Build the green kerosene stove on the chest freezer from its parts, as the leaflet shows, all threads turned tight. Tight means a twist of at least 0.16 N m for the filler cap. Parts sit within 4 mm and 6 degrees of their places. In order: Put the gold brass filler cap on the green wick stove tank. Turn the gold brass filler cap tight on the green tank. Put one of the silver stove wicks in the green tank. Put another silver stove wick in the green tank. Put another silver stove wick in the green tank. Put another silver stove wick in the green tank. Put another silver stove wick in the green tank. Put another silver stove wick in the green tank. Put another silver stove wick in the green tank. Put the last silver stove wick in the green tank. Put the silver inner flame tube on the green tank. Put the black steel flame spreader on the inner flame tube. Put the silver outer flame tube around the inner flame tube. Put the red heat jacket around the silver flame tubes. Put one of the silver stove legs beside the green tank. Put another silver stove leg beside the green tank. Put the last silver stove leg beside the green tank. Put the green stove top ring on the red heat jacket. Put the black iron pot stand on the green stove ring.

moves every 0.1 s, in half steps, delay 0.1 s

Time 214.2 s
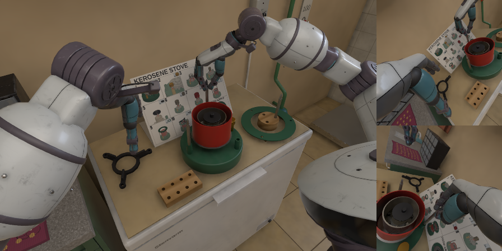C541 R516616435491600501401491511000t522547652i534567655m509566654e648612418 L462602361500600500515500401118t521512652i534373655m509373655e413601248

R498516502
R500518502
R502522502
R504532501e512512498
R504540501e512514498
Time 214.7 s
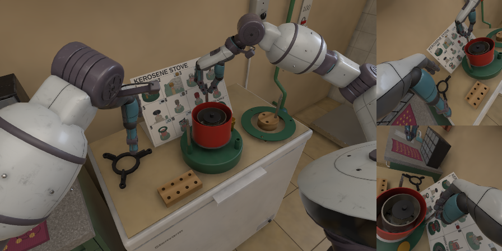C541 R516621436491600501401491511000t522547652i534567655m509566654e649615418 L462602361500600500515500401118t521512652i534373655m509373655e413601248

R502540502e512514498
R500530500
R500520500
R500512500
hold
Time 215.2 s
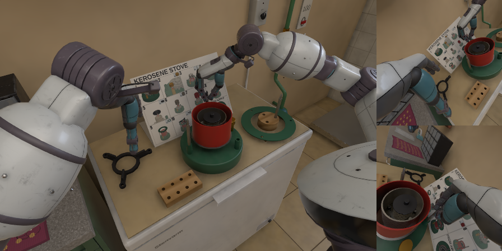C541 R516629436491600501401491511000t522547652i534567655m509566654e652618418 L462602361500600500515500401118t521512652i534373655m509373655e413601248

R500504500t500508498i499495499
Rt500509497i499495498m500496498
Rt500508498
Rt500509497
Rt500507498i499497499m499498499
R500502500t500500499i500504500m500504500
Rt499491501i501512501m500512501
R500500500t499488501i501510500m500513501
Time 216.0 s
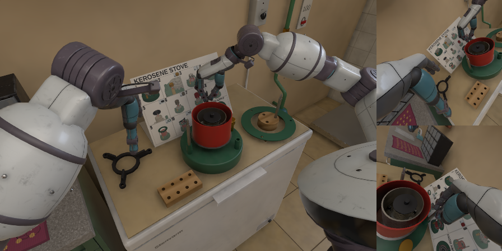C541 R516629436491600501401491511001t522547652i534569654m509568654e652618418 L462602360500600500515500401118t521512652i534373655m509373655e413601248

Ri499511500m500512501
Ri499505500m500505500
Rm500501500
hold
hold
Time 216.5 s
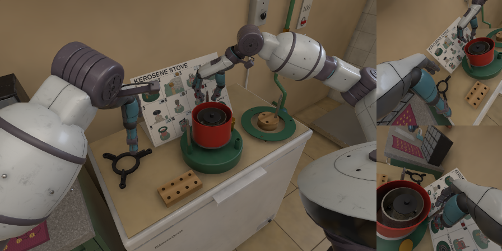C541 R516629436491600501401491511025t521536653i534581655m509581655e652618418 L462602360500600500515500401118t521512652i534373655m509373655e413601248

hold
R500484500t500499500m500501500
R500466500
R500444500
R504432501500502500500
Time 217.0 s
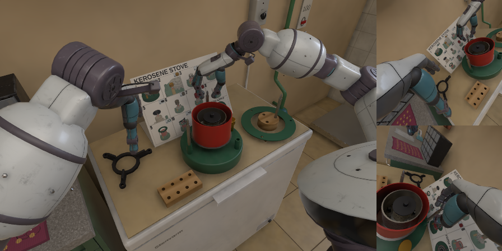C541 R516625436491600501401491511025t521535653i534581655m509581655e651617418 L462602361500600500515500401118t521512652i534373655m509373655e413601248

R531420504500512500500e511456492
R562420508500522498500e540454485
R590424512500526500500e567458475
R601440515500526500500
R609468516500526500500
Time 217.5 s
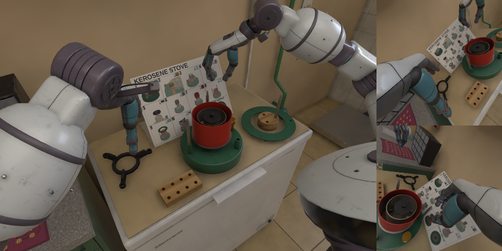C541 R527608437491600502403491523026t521535653i534581655m509582655e657608415 L462602360500600500515500401118t521512652i534373655m509373655e413601248

R611502516500524498500
R603522515500522498500
R593530514500522498500e586516460
R580534512500522500500
R576536508500520500500
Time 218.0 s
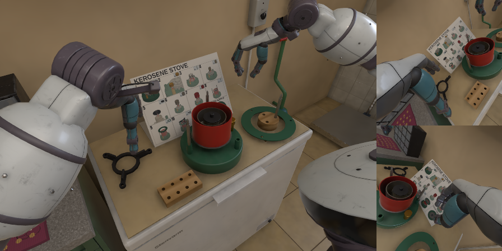C541 R555608442492600504411491545026t521535653i534581655m509582655e679610407 L462602361500600500515500401118t521512652i534373655m509373655e413601248

R572540509500518498500
R572542511500518498500
R570542511500518498500
R570542509500518500500
R570538509500518500500
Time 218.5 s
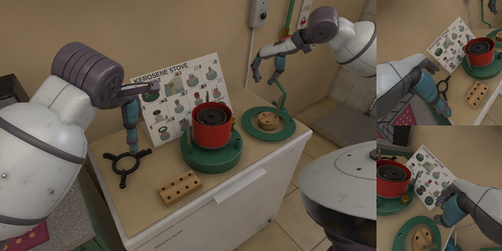C541 R573618444493600505419491559026t521535653i534581655m509582655e695615397 L462602361500600500515500401118t521512652i534373655m509373655e413601248

R572540509500518500500
R572540511500518498500
R568542509500518498500
R551546507500514500500
R531550504500508500500
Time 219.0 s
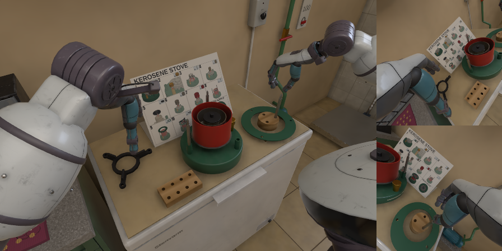C541 R591629447494600507430491571026t521535653i534581655m509582655e709620385 L462602361500600500515500401118t521512652i534373655m509373655e413601248

R514556502
R504556499
R500548500
R500534500
R500518498
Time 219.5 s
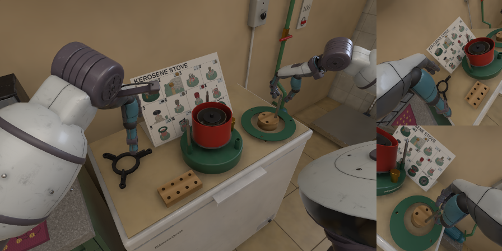C541 R593641447494600507431491572026t521535653i534581655m509582655e715623379 L462602361500600500515500401118t521512652i534373655m509373655e413601248

hold
hold
hold
R500502502t500504500i500496500m500496500
Rt500506500i500494500m500495500
R500502500i500494500m500495500
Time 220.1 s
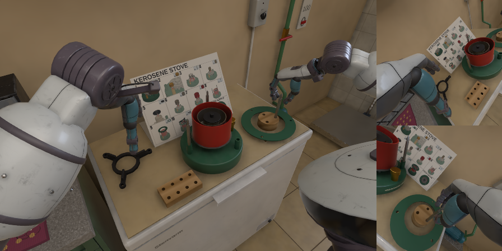C541 R593643447494600507431491572022t521537653i534579655m509580655e715623379 L462602361500600500515500401118t521512652i534373655m509373655e413601248

R500502500t500505500i500494500m500495500
R500504500t500505500i500494500m500495500
Rt500505500i500494500m500495500
Rt500505500i500493500m500494500
R500502500t500505500i500494500m500494500
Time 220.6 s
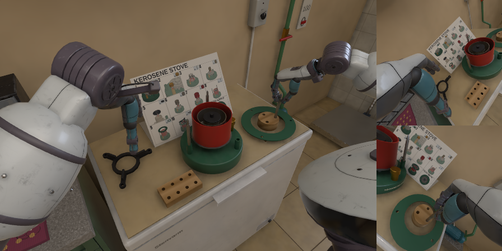C541 R593644447494600507431491572005t521545653i534569655m509572655e715623378 L462602361500600500515500401118t521512652i534373655m509373655e413601248

Rt500501500m500494500
Rt500505498i499497498m500498498
Rt501510496i498496497m500497497
Rt501515495i498495498m500496497
Rt501513496i499494498
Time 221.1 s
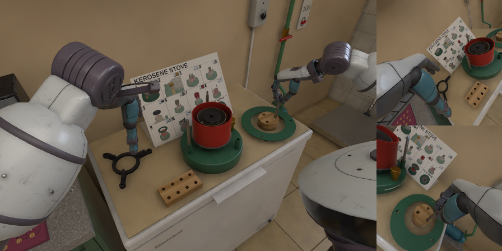C541 R593644447494600507431491572000t521547653i534566654m509569654e715623378 L462602361500600500515500401118t521512652i534373655m509373655e413601248

R500490500m499494497
R500476500i498493497
R500456500e493486509 Le500502500
R498440498
R482432484500510500500
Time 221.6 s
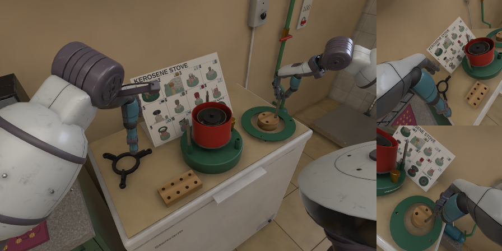C541 R594638447494600507431491572000t521549653i533564654m508569654e715622379 L462602361500600500515500401118t521512652i534373655m509373655e413601248

R454440458500526500500
R429452437500536500500
R420454428500540498500
R420456430500542498500e411458574
R422458432500544498500e403446573
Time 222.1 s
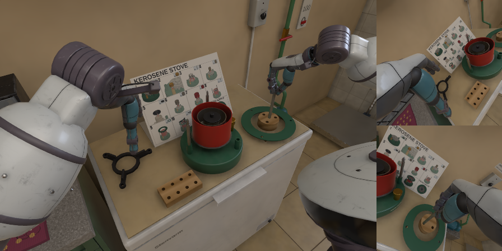C541 R580624435495600507451491587000t521549653i533564654m508569654e704617390 L462602360500600500515500401118t521512652i534373655m509373655e413601248

R427462435502542500500
R431466438502542498500
R429470437500540498500e382432556
R422474430500538498500e379412544
R415482422500536498500e373398531
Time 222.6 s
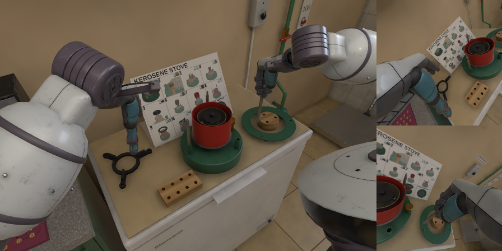C541 R563616419498600508485491598000t521549653i533564654m508569654e678603406 L462602361500600500515500401118t521512652i534373655m509373655e413601248

R411492419500538498500e361390518
R420504428500538498500e373392503
R436508442502532498500e397398487
R456508459500524498500e429422483
R472504473500516500500e452450486
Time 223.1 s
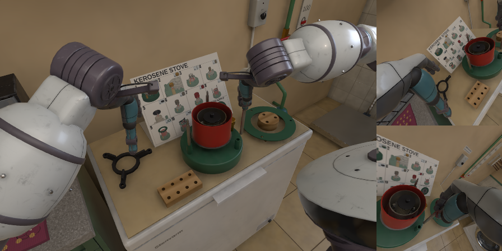C541 R544616401501600509515490598000t521549653i533564654m508569654e648578409 L462602361500600500515500401118t521512652i534373655m509373655e413601248

R486502486e475474491
hold
hold
hold
hold
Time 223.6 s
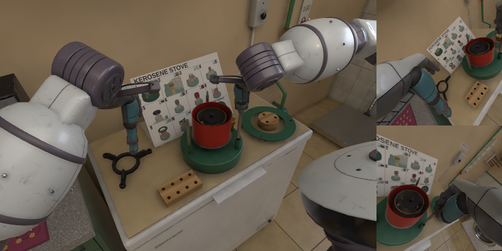C541 R541616399502600509520491598000t521549653i533564654m508569654e642571407 L462602361500600500515500401118t521512652i534373655m509373655e413601248

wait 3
R502504498
R502510498
R502514498
R500518500
R498520498
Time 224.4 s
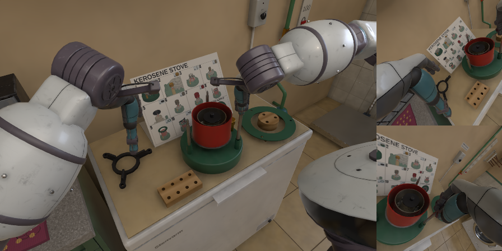C541 R541618398502600509519491598000t521549653i533564654m508569654e642572407 L462602361500600500515500401118t521512652i534373655m509373655e413601248

R497522496
R497530496
R497538496
R500540498
R500532500e497510504
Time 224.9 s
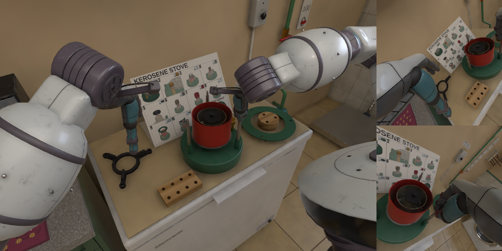C541 R541625398502600509519491598000t521549653i533564654m508569654e640575409 L462602360500600500515500401118t521512652i534373655m509373655e413601248

R500522500e500504502
R500512498
hold
hold
hold
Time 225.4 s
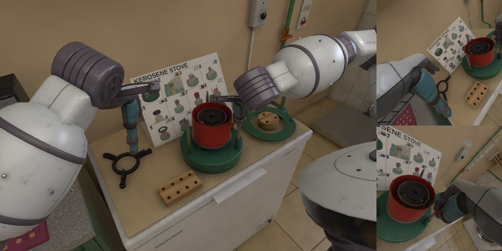C541 R541629397502600509519491598000t521549652i533564654m508569654e640576410 L462602360500600500515500401118t521512652i534373655m509373655e413601248

hold
R500502500t501505498i500500499m500499499
R500500500t500494500i501510501m501506500
Rt500487500i501514501m501511500
Rt500486501i500513501m501510501
Rt500491501i499509500m500507501
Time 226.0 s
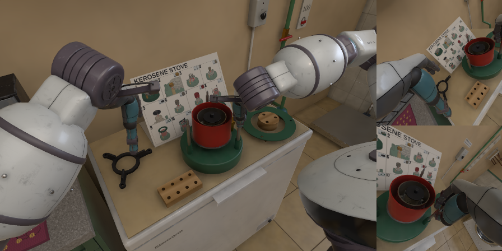C541 R541629397502600509519491598014t521541652i534575655m509577654e640576410 L462602361500600500515500401118t521512652i534373655m509373655e413601248

Ri499504500
Ri500501500m500501500
Rm500499500
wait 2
Li499500500m500501500
Li496499500m499521498
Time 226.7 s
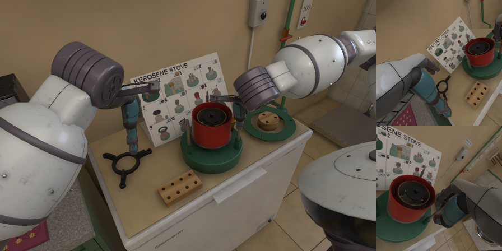C541 R541629397502600509519491598025t521535653i534580655m509580655e640576410 L462602361500600500515500401118t521512652i534373655m509373655e413601248

Lt500501500i492498499m498553481
Lt500502500i492498499m499565453
Li492498498m501545445
Lm502518461
Lm501504484
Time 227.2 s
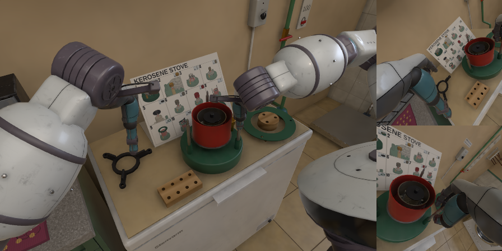C541 R541629397502600509519491598025t521535653i534580655m509580655e640576410 L462602361500600500515500401086t521513652i524371653m507442610e413601248

Lm500501495
hold
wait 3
R500484500m500501500 L521490509t500495501i500505502
R500466500t500496500i500504500m500504500 L545480520t500492501i500512502
R500446502t500493500i500507500m500508500 L573470535t500489501i500514502
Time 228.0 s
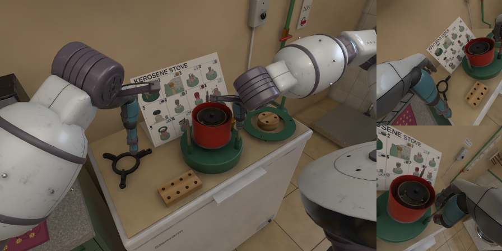C541 R540629397502600509519491598025t521535653i534580655m509580655e640576409 L463602361500600500515500401083t522512652i521372653m508445593e413600249

R503436508t500490500i500510500m500510500 L590466543500498500500t500489500i500513500
R517434534498494500500t500489500i500511500m500511500e538484485 L601468547t500489500i500510500e524446592
R532444562496488501500t500489500i500511500m500511500 L603474547t500490500i500510500e530442589
R548470588496486501500t500489500i500510500m500510500 L605482549t500490500i500505500
R554498602498486500500t500493500 L607490548502498502500t500495500i500505500
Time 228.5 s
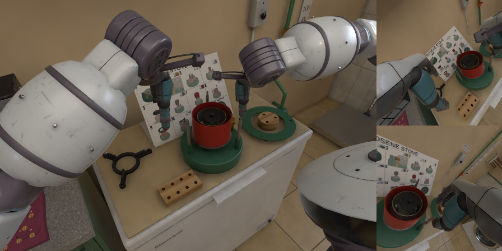C541 R543614403502600508516492598052t521522653i534595655m509595655e647572406 L484594371500600500516500401055t522495653i521393655m508445593e417589270

R554528606498488500500e589558498 L606502551t500496500i500504500e540460590
R550546600498488500500e584560495 L603516549t500496500e543460585
R546562591500486502500e580564494 L599528545t500497500i500503500m500500499
R546568587500484502500e574568492 L596538542t500490500i501510500m500500497
R545576585500486502500e571564489 L594552542502498498500t500498500i499500500m500501500
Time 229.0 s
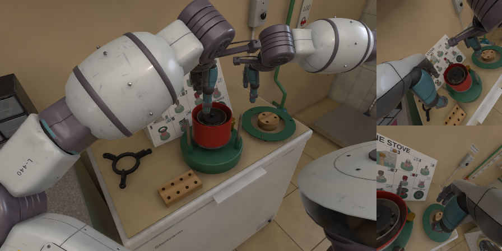C541 R555620428501600505504495600065t521515653i534601655m509601655e667586406 L511595384499600500517501402044t522487653i521399655m508445593e428578292

R543578585498488502500 L590562541i500497500m500500501
R541582581498488502500 L584570539
R541582581500486500500 L582572538500498500500
R543582581500486500500 L580574538
R543582581498486502500e544544482 L581574536502498500500e550508572
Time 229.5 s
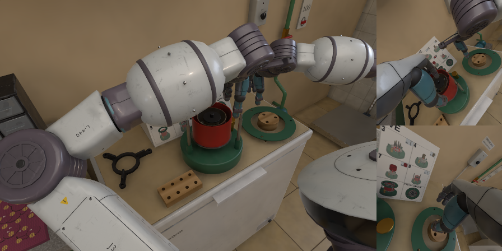C541 R565637446500600504494496600065t521515653i534601655m509601655e682601403 L531609393500600501518501402042t522484653i522399655m508445593e439578312

R543580581498488502500e538538483 L579574536t500501500e552510570
R540576577500488502500e532536486 L579572536e556514571
R535568568500488502500e525532489 L579574536e560520573
R527558555500490502500 L580576538502498500500e562522571
R519538538 L581574536e563524568
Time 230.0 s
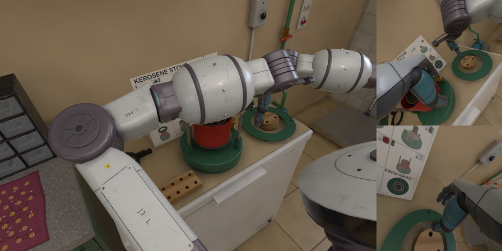C541 R576657468500600502481498598065t521515653i534601655m509601655e690611400 L553629403499600501520501402043t522485653i522399655m508445593e452581331

R511522523502498502500 L581574536e569526568
R505510509 L581574536e571530565
R502506502500498500500 L579574536e573532561
L579574536502498500500e576534559
L577572536e576538555
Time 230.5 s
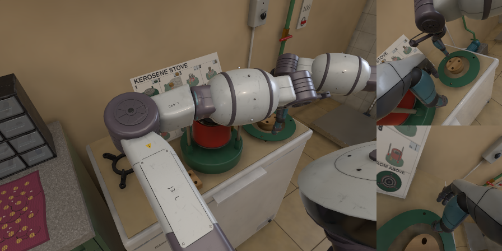C541 R579663474500600502478498598065t521515653i534601655m509601655e691613400 L574648413499600501521501402043t522485653i522399655m508445593e470588348

L569562531e564534544
L554550525e551526532
L534534516
L521520509
L511506505
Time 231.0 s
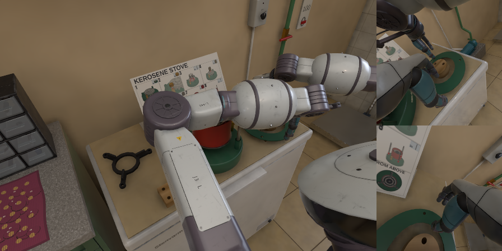C541 R579663474500600502478498598065t521515653i534601655m509601655e691613400 L589663420499600501522501402043t522485653i522399655m508445593e486595358

hold
hold
L498500500
hold
hold
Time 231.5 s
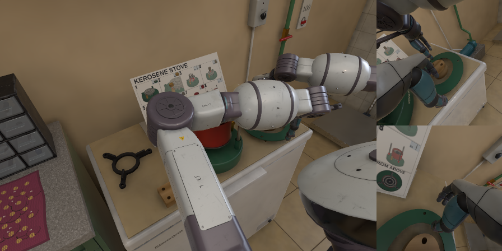C541 R579663473500600502478498598065t521515653i534601655m509601655e691613399 L590664420499600502522502402043t522485653i522399655m508445593e487596359

hold
R502510502 L500512500500498500500e497520504
R502522502 L500524500e495538509
R502536502 L500536500e495554511
R500542500 L500538502e495548509
R500538500 L500536502
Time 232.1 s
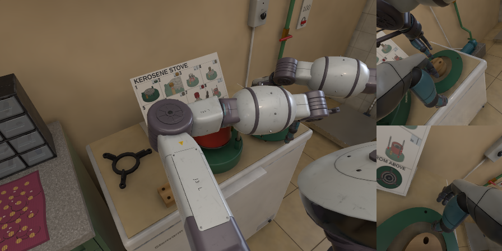C541 R579668474500600502478498598065t521515653i534601655m509601655e692614400 L590669420499600502522502403043t522485653i522399655m508445593e486602360

R500532500 L502532500e497544506
R500522500 L502522498e493550505
R500516500 L500516498e492542503
L498508500e494524501
L500504500500500500500e498508500
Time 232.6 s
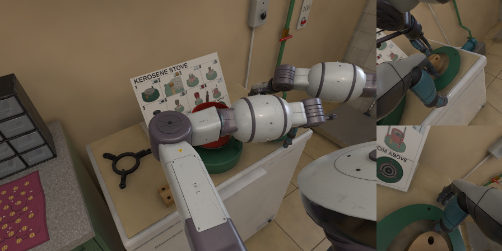C541 R579675474500600502478498598066t521515653i534601655m509601655e692616400 L590675421499600502522502403043t522485653i522399655m508445593e486613362

hold
hold
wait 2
R500500498t500506500i500497500m500496500 L498500502t500496500i500503500
R501500496t500507500i500495500m500495500 L499500504t500495500i500505500
R501500496t500502500i500495500m500495500 L499500504
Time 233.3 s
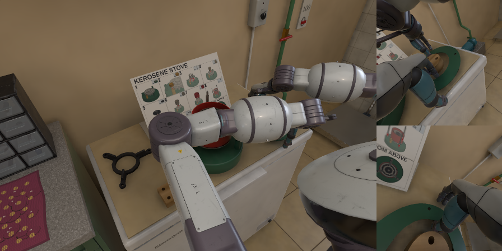C541 R579675474500600502478498598064t521516653i534600655m509600655e692616400 L590675421499600502522502403042t522485653i522399655m508445593e485614362

R501500496i500495500m500495500 L501500504t500496500i499500500
R499500496i500494500m500495500 L501500504t500496500i500499500
R501500494i500494500m500495500 L499500504i500499500
R501500494i500494500m500495500 L499500504t500497500
R501500494i500494500m500495500 L499500504t500497500
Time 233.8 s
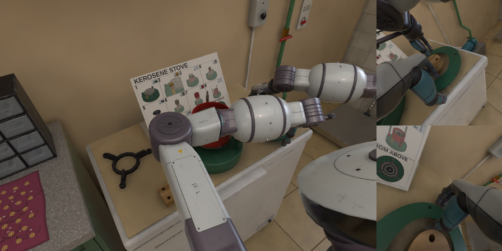C541 R579675473500600502478498598052t521520653i534592655m509592655e692617399 L590675422499600502522502403034t522478653i521401655m508445593e486614362

R501502494i500494500m500495500 L499500504t500497500
R501502494i500494500m500494500 L499500506t500497500
R501502494i500494500m500494500 Lt500497500
Ri500499500m500494500 Lt500497500
Rt500504500i499497499m500499499 Lt500497500
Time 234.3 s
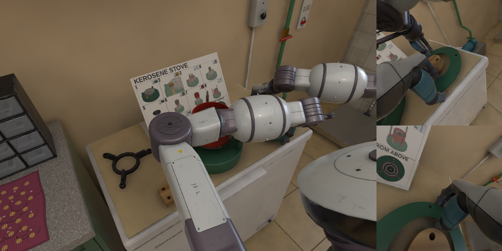C541 R580674472500600502478498598040t521523653i534583655m509584655e692617399 L590675422499600502522502403028t522474653i522405655m508445593e486614362

Rt501509499i499495498m500498498 Lt500497500
Rt501514498i499493498m500496498 Lt500496500
Ri499492498m500494498
Lt500501500i500501500
Rt501511498 Lt500498499i500504499m500500499
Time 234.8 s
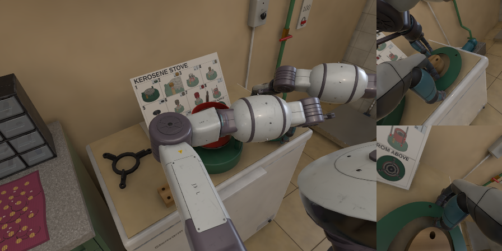C541 R580674472500600501478499598038t521526653i534584655m509584655e693617399 L590675422499600502522502403024t522470653i522405655m508445593e486614362

Lt500493498i500508499m500501496
Lt501489498i501511499
Lm500500496
Lt501488498i501508499m500500496
Lt501487498i501509499m500500496
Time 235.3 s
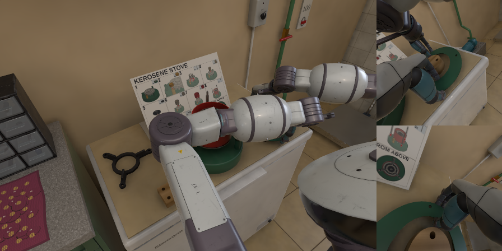C541 R580675472500600502478498598038t521526653i534584655m509584655e693617399 L590675423499600502522502403020t522469653i522411654m508446588e486614362

Lm500500496
Lm500500496
hold
Li501509498m500500496
hold
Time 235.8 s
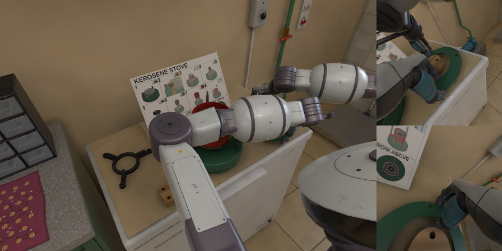C541 R580675472500600502478498598038t521526653i534584655m509584655e693617399 L590675423499600502522502403020t522469653i522411655m508446582e486614362

hold
Lt501488497m500498498
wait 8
R500480498 L498480500
R500458498 L498458500
R493432495502504500500 L489434495502502500500e487462490
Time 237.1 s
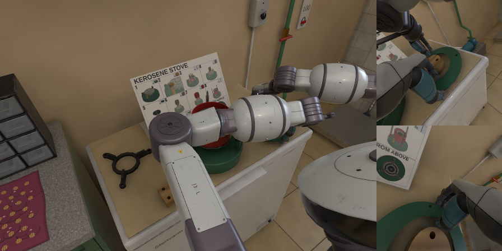C541 R580674472500600502478498598038t521526653i534584655m509584655e693617399 L590674423499600502522502403021t522469653i522411654m508444578e486614362

R489424489500506500500 L480422488500506500500e476452483
R480410485500508500500e481466509 L466410484500510500500
R478406483500512500500e475462511 L457402481500512500500
R474400483500514500500e468456514 L451398478500512500500
R473400481500512498500e464454515 L451398478500512500500
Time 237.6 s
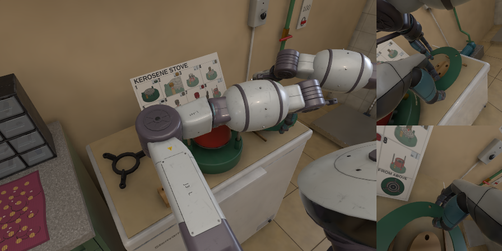C541 R577657470499600502483498598038t521526653i534584655m509584655e690610400 L585658420500600502518502402021t522469653i522411654m508444578e478603357

R473400481500512498500e460454515 L451398478500512500500
R473400479500512498500e459452513 L451398478498514500500
R469402478500514500500e453450514 L447400477498514500500
R464406474500514500500e453448512 L442406473500514500500
R456418470500514498500 L431416469500514500500
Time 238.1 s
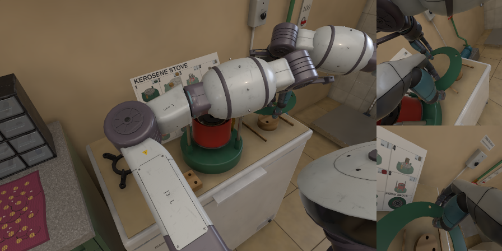C541 R570630464499600502495498600038t521525653i534584655m509584655e681599403 L572631414500600502506502400021t522469653i522411654m508444578e466593347

R447432465500514498500 L423428464500514500500
R436446460500514498500 L412444461498514498500
R429460455500514498500e427456516 L405456456498514498500
R423474452500514498500e423456514 L399474451498514500500
R419486448500514500500e421464514 L394486449500514500500
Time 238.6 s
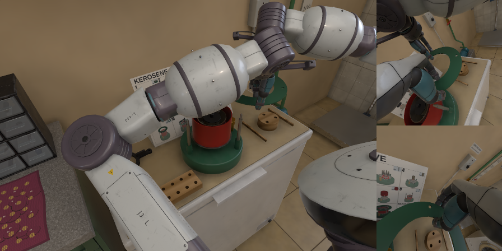C541 R556614455500600502507498600038t521525653i534584655m509584655e665588407 L552615405501600502494502400021t522469653i522411654m508444578e448592332

R418498446500514500500e417472515 L394496449500514500500
R419506448500512500500e415476513 L394504449498514500500
R421512450500512498500e414474509 L397510451498514500500
R423516452500512500500 L403514454498512500500
R434518456500510500500 L416518459498510500500
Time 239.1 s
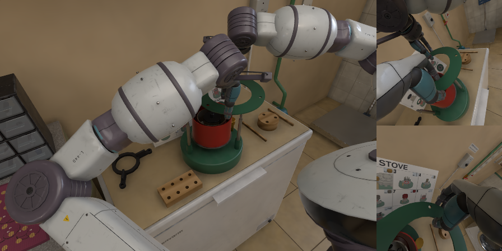C541 R536613442500600503519497598038t521525653i534583655m509584655e645580410 L527614393501600503482503402021t522469653i522411654m508444578e429601310

R447520465498508500500 L435518468498508500500e461528431
R467516478 L457516479498506500500
R482510486500504500500 L474510489500504500500
R493504495500502500500 L489504495
hold
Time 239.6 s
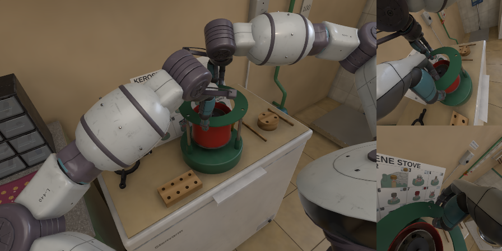C541 R524617435500600502525498597038t521525653i534583655m509583655e631579412 L511618386501600503475503403021t522469653i522410654m508444578e420608295

hold
L502500500
hold
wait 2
R500504502t502512498m499494498 L500506500
R501512504 L502512502
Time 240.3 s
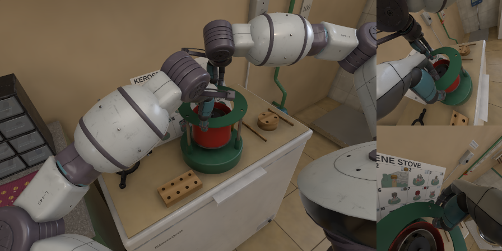C541 R524618434500600502525498597038t521525653i534583655m509583655e631579412 L511619385501600503475503403021t522469653i522410654m508444578e419609294

R501518504 L502518502
R500518502e504504501 L502518500
R500514500e502500500 L500516498
R500510500 L500512498
R500512500 L500512500
